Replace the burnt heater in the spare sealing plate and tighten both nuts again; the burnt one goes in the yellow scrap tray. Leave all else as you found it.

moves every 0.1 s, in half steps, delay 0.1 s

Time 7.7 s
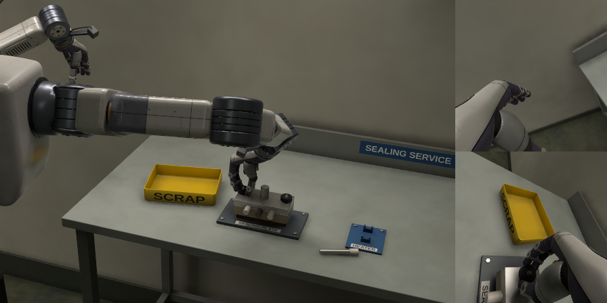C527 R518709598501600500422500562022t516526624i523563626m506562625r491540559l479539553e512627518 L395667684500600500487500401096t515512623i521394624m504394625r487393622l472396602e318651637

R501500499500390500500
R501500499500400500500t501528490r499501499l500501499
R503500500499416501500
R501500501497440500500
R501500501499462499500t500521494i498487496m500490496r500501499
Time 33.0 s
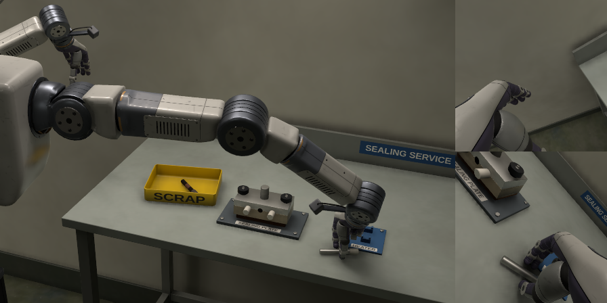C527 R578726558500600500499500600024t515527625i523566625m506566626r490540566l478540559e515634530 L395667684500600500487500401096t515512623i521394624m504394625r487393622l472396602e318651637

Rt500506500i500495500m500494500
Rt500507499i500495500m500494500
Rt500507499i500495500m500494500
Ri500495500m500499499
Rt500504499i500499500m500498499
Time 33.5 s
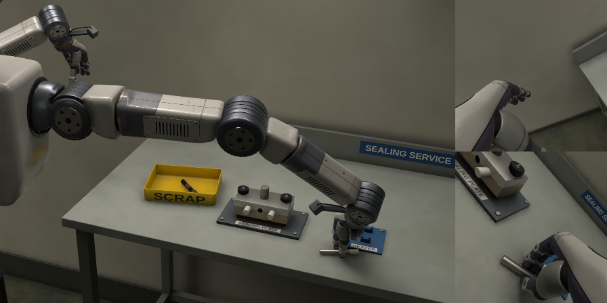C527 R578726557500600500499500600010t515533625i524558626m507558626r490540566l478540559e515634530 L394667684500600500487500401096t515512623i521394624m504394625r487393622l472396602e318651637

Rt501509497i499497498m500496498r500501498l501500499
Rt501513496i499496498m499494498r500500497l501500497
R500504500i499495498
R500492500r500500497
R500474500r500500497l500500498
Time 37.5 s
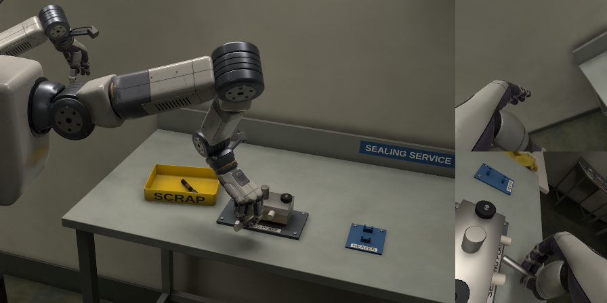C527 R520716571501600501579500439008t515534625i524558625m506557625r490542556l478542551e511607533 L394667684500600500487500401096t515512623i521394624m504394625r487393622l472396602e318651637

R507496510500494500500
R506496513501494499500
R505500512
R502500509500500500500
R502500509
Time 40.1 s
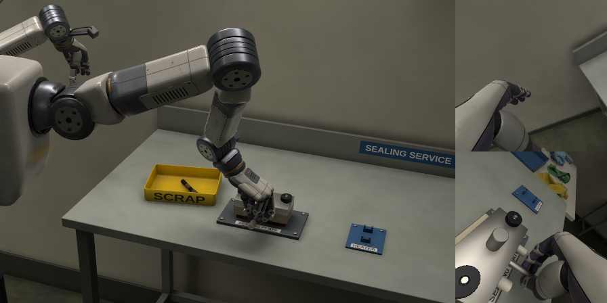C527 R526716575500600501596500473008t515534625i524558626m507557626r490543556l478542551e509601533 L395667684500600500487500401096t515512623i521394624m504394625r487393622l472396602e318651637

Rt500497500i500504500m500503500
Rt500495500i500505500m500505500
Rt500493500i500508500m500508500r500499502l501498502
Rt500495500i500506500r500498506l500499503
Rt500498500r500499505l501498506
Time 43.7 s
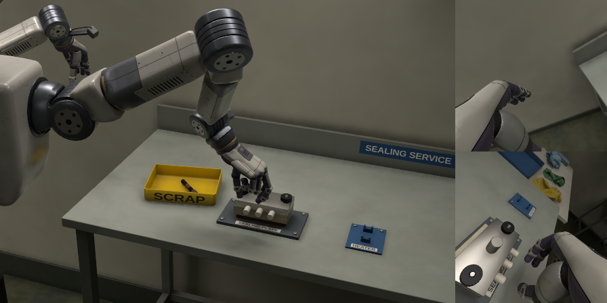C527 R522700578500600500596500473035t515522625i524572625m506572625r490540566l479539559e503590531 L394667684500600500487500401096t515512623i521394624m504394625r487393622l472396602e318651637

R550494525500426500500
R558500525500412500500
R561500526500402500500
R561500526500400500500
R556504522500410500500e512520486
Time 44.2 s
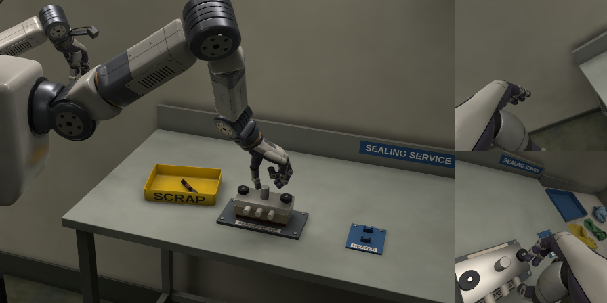C527 R535697585500600500592500539037t515521625i524573626m506573626r490540566l479539559e498583526 L395667684500600500487500401096t515512623i521394624m504394625r487393622l472396602e318651637

R547514519500426500500e522532494
R533540516501450499500e531552496
R519560509501470499500
R507558505
R503538503t500507500i500495500m500495500
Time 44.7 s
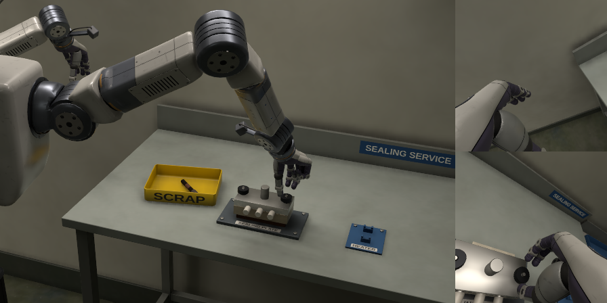C527 R545704589500600499555501583037t515521625i524573626m506573626r490540566l479539559e504593525 L395667684500600500487500401096t515512623i521394624m504394625r487393622l472396602e317651637

R499518501501500499500
Rt500507500i500494500m500495500
R500500500t500501500i500494500m500494500
Ri500494500m500495500
Ri500494500m500499500
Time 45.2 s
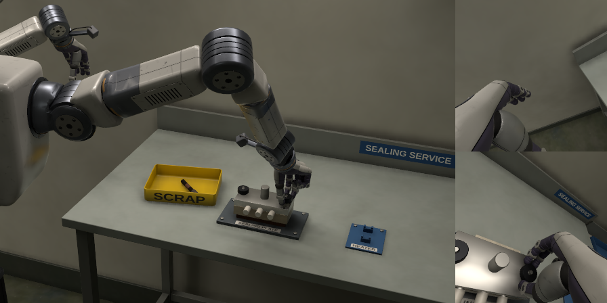C527 R545709589500600500554500584026t515527625i524566626m506568626r490540566l479539559e506598523 L394667684500600500487500401096t515512623i521394624m504394625r487393622l472396602e318651637

Rt501508498i500498499m500497498
Rt501518495i499495498m500494497r500501498l500500498
Rt502521494i499493498m500492497r500500497
Ri498492497l501500497
R500500500500502500500t501518495m500491497r500500497
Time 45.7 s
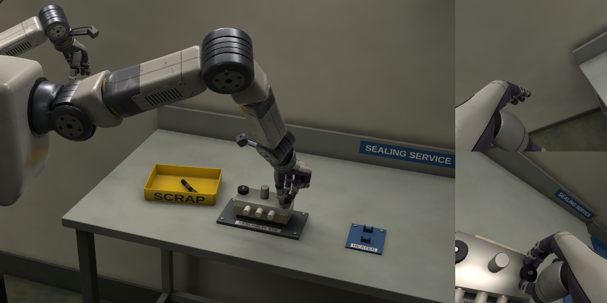C527 R545709589500600500554500584023t515528624i524564625m506566625r490540564l479540558e506598523 L394667684500600500487500401096t515512623i521394624m504394625r487393622l472396602e318651637

R500500500500510500500r500500497l501501498
R500500500500524500500i499492498l500500498
R500500500500546500500r500500497l500500498
R501500499500568500500
R501500501500590500500m499491497r500501497l500501498
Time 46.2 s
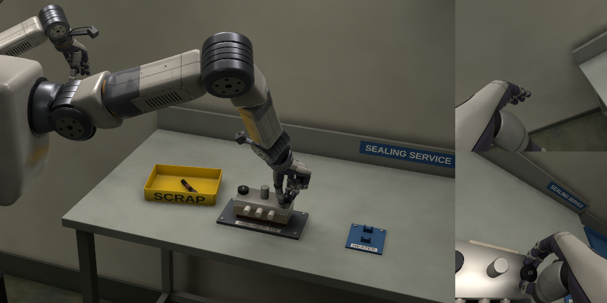C527 R545709589500600500568500573022t514528624i524564625m507566625r490540561l479540555e506600520 L394667684500600500487500401096t515512623i521394624m504394625r487393622l472396602e318651637

R501500501500604500500t503520494m499490496l500501498
R501500499499610501500t503521493i498491497r500501498l500501498
R501502499499608501500t504523493i498490497m500488496r500501498l500501498
R501502499499610501500t504525491i498489496m500488495
R499500499497610500500r499501499
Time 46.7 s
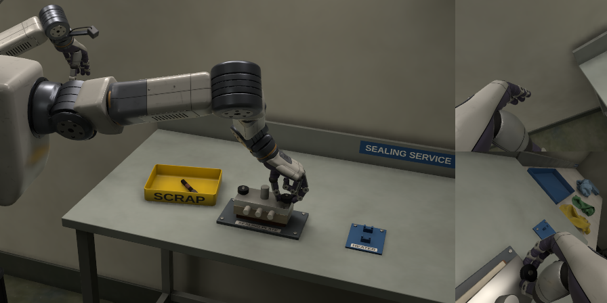C527 R546709589500600501600500492022t514528624i524564625m506566625r490541557l478541552e511614523 L395667684500600500487500401096t515512623i521394624m504394625r487393622l472396602e318651637

R499502499497610500500r499502499
R499502499499610501500t503524492m499487495
R499500499500610500500
R499502499500608500500
R497502497499604501500t507524492
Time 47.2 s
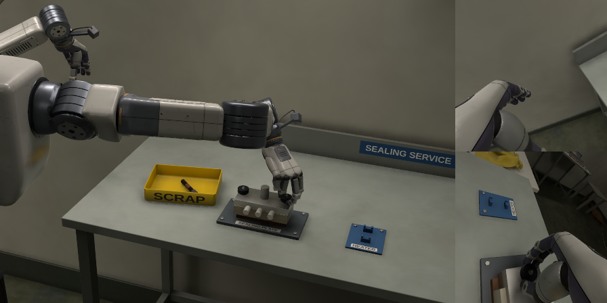C527 R546709589500600501548501412021t512529624i524564625m506566625r490543556l478542551e515637535 L395667684500600500487500401096t515512623i521394624m504394625r487393622l472396602e318651637

R496502498499598501500e495534545
R496502498499592501500t512524492e497510541
R496500498500586500500e499498531
R501500499500566500500t514523493i497486496m500489496
R504502499500544500500
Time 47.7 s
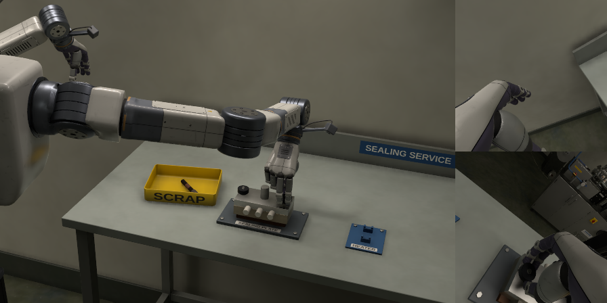C527 R545709589500600500465500406019t508530623i525565625m506563625r490543556l478542551e514644546 L394667684500600500487500401096t515512623i521394624m504394625r487393622l472396602e317651637

R507502496501524499500t515522493i497484495m500495498
R507500496501510499500
Rt516521492i496483494
hold
Rt516520493i496484495
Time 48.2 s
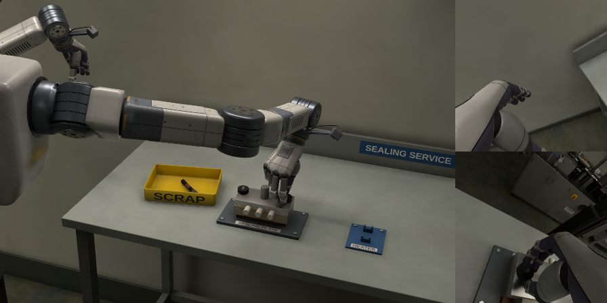C527 R544709590499600500446500416017t509532623i524566626m506561624r490543556l478542551e514645547 L394667684500600500487500401096t515512623i521394624m504394625r487393622l472396602e317651637

Rt507509498i499493498m500498499
Rt500499500i501500500m500501500
Rt500498500i501503500m500503500
Rt501496500i500505500m500504500
Rt504490501i499509500m500510501r500499502l500499501
Rt507490501i499505500m500511501r500498506l501498505
Rt506493501i499502500r500499504l500499504
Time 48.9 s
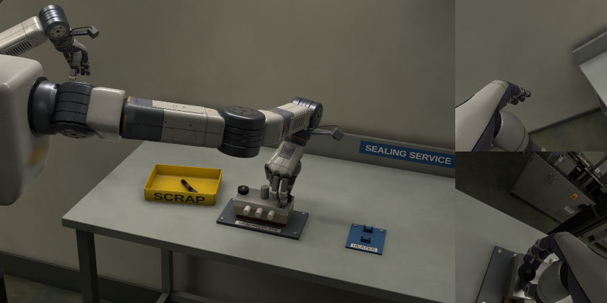C527 R545709589500600500446500416028t509526624i525571626m506566624r490543556l478542551e514645547 L395667684500600500487500401096t515512623i521394624m504394625r487393622l472396602e318651637

Rt503498500m500503500r501497504l500499503
Rt501501500m500499500r500498504l501498503
hold
R500492500i500499500r500500502l501499503e501486499
R500480500r500500502e503476497
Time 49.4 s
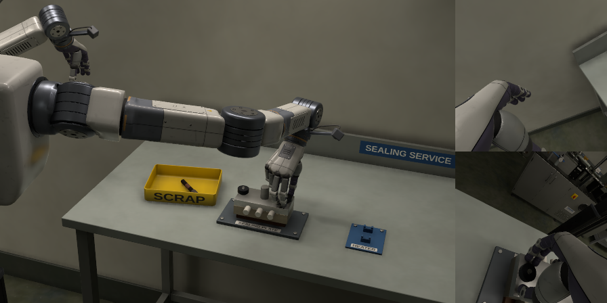C527 R545709589500600500446500416038t515521624i524573626m506573625r490539564l479538557e514644547 L395667684500600500487500401096t515512623i521394624m504394625r487393622l472396602e317651637

R500468500500498500500r500501501e503470494
R496464501500496500500r500501501l500501501e506466497
R496462501500494500500r500501501e506464497
R496462501500494500500e503464497 Le500500500
R484470503500480500500e502470493 Le500500500
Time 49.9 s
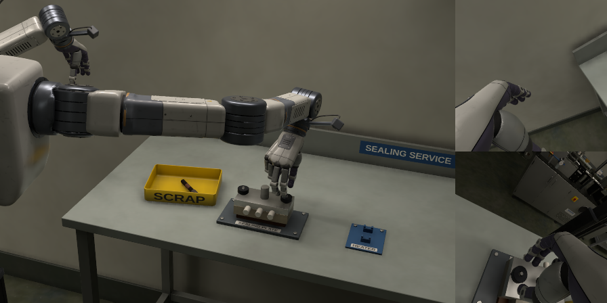C527 R545702590500600500448500414037t515521624i524573626m506573625r490540565l479539559e515637546 L395667684500600500487500401096t515512623i521394624m504394625r487393622l472396602e318651637

R468478510500456500500e503478486
R451486515499434499500e501486483 Le501498501
R440494520499416499500e501492483
R431498522499406501500
R428500522499404501500
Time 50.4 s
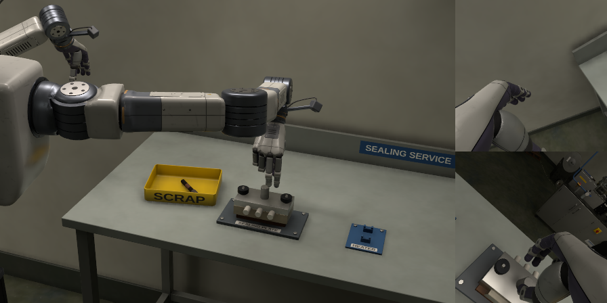C527 R536697593501600500491501400037t515521624i524573626m506573625r490540566l479539559e515632542 L395667684500600500487500401096t515512623i521394624m504394625r487393622l472396602e317651637

R432502521500410500500 L500500500
R441508518500422500500
R457526515500440500500
R474552510500462500500
R487562504500482503500
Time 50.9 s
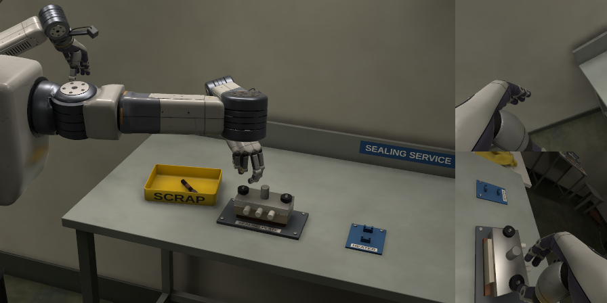C527 R520699597501600500561500421037t515521624i524573626m506573625r490540566l479539559e515633539 L394667684500600500487500401096t515512623i521394624m504394625r487393622l472396602e317651637

R496548501
R500528500500500500500t500505500i500494500m500496501
hold
Rt500505500i500494500m500495500
Rt500505500i500494500m500494500
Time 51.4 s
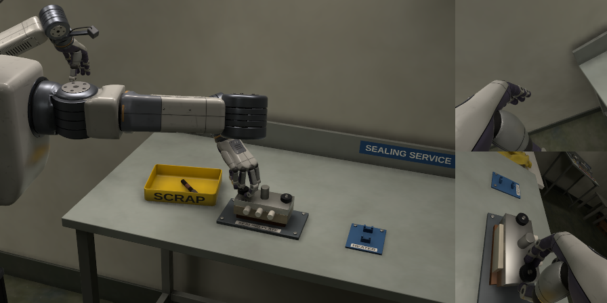C527 R518709598500600500567500426030t515524624i524568626m506570626r490540566l479539559e515634541 L395667684500600500487500401096t515512623i521394624m504394625r487393622l472396602e317651637

Rt500504500i500498500m500494500
Rt501500500m500495500
Rt501505499i499495499m500498499
Rt502515496i498490497m500494497r500500498l500500498
Rt502524492i498486496m500490495r500500497l501500497
Rt502525492i498486496m500489495
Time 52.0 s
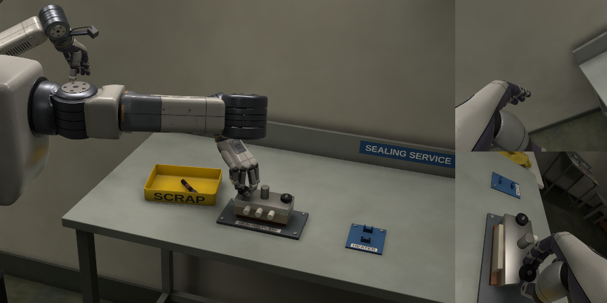C527 R518709598500600500567500426022t515528624i524565626m506565625r490540564l479539558e515634541 L395667684500600500487500401096t515512623i521394624m504394625r487393622l472396602e317651637

R499500501500506500500i498486496m500488495r500500497l501501497
R499500501500516500500t503524492r500500497
R499500501500534500500l500500498
R500500500500558500500m499488495r500500497l500500498
R500500500500580500500e500494533
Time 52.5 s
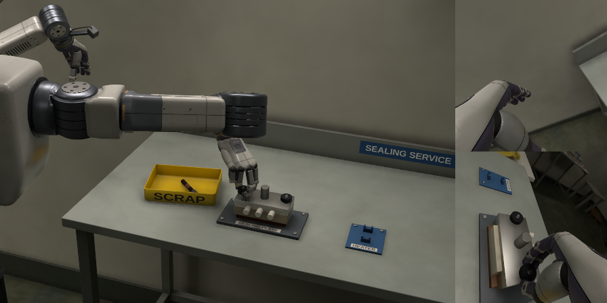C527 R518709598500600500553500415021t514528624i525564626m507565625r490540561l479540555e515634543 L395667684500600500487500401096t515512623i521394624m504394625r487393622l472396602e317651637

R500502500500598500500r500501497l500501498
R500502500501606501500
R500500500501608501500
R500500500500610500500i497486495r499501498l500501499
R499502501500608500500
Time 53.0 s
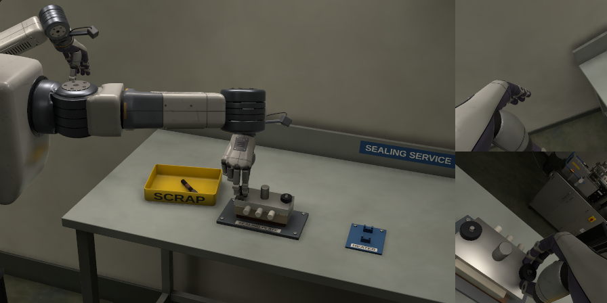C527 R518709598500600500466500406021t514528624i525564626m506565625r490541558l479541552e515633549 L395667684500600500487500401096t515512623i521394624m504394625r487393622l472396602e317651637

R499502501501608501500
R500500500501610501500t504524492r500502499l500501499
R500502500501610501500
R499502501500610500500
R499502501500610500500e493500415
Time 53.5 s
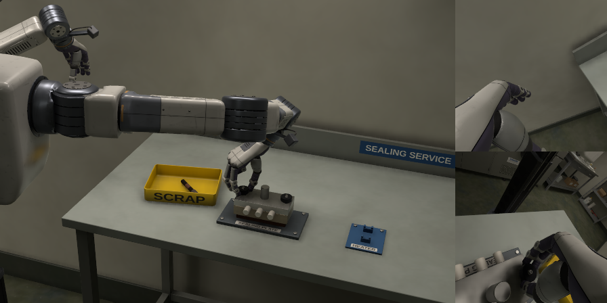C527 R518709598500600500401500487020t511529624i525564626m506564625r490543556l478542551e515634536 L395667684500600500487500401096t515512623i521394624m504394625r487393622l472396602e317651637

R499502499500608500500t509524492m500490496e488506403 Le503504500
R499500499503604500500
R499500501503592500500t513524492m499488496
R500500503501574501500
R499500499500548500500t515524492m499490496
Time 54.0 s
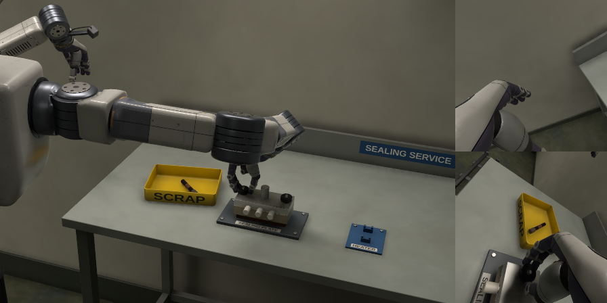C527 R518709599500600500425500566018t508529623i525563625m506562624r490543556l478542551e511634514 L395667684500600500487500401096t515512623i521394624m504394625r487393622l472396602e318651637

R497500497500526500500
Rt517524491i496486495m500494497
R495500494500502500500
Rt518523492i497485495m500497499
hold
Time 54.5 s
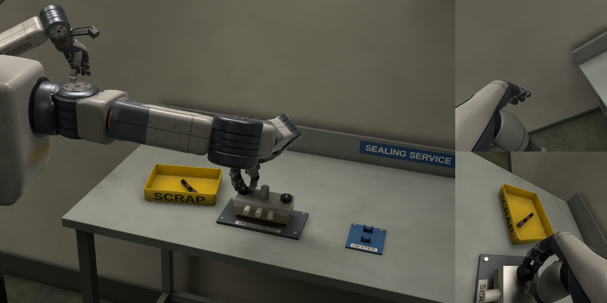C527 R519709599500600501433499575016t509531623i525564625m505559623r490543556l478542551e510634511 L395667685500600500487500401096t515512623i521394624m504394625r487393622l472396602e318651637

Rt509512497i498492498m500498499
Rt499500500i499500500m500500499
Rt499498500i500502500m500502500
Rt501496500i500504500m500504500
Rt504492500i500509500m500510501r500499502l500499501
Rt507492501i500507500m501512502r500496504l501497503
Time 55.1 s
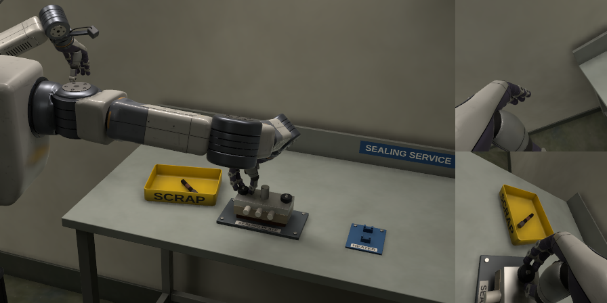C527 R518709598500600501433499575027t508525623i524569626m505564624r490543556l478542551e510634511 L395667684500600500487500401096t515512623i521394624m504394625r487393622l472396602e318651637

Rt509493501i500504500m501511502r500499505l501497504
Rt505498501m501505501r500499503l500499504
Rm500501500r500501505l500500503
Rm500499500
R500496500l501500502
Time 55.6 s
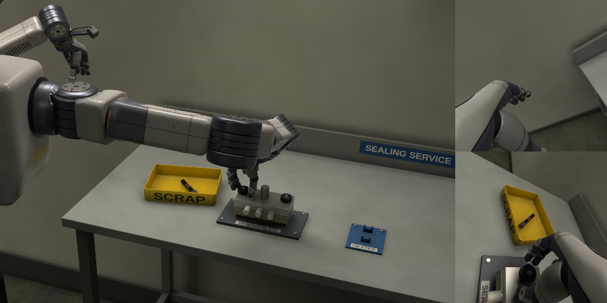C527 R518709598500600500433500574039t515520624i524573626m506574625r490541562l478540556e510634511 L395667684500600500487500401096t515512623i521394624m504394625r487393622l472396602e318651637

R500486500r500500502
R499466499l500500502e495504488
R493444498l500500502e494504481
R475434499t500489500i500511500m500511500r500499501e490500474
R448438496e490496474
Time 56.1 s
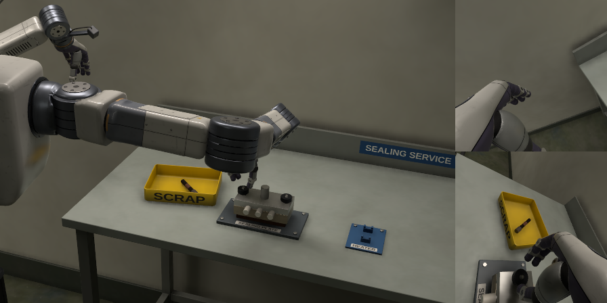C527 R517701598500600501433500574038t515520625i524573626m506573625r490541565l478540559e509634509 L395667684500600500487500401096t515512623i521394624m504394625r487393622l472396602e318651637

R424442496r500499501e487496471
R405448494l501499501e486498470
R405454494e488496475
R415462493e490498480
R438472494
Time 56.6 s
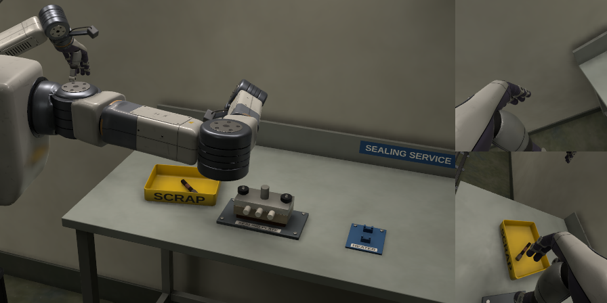C527 R496687597501600500433500574060t515509625i524584626m506584625r490540566l479539560e506633501 L394667684500600500487500401096t515512623i521394624m504394625r487393622l472396602e318651637

R460480498
R479490500
hold
hold
R500500500
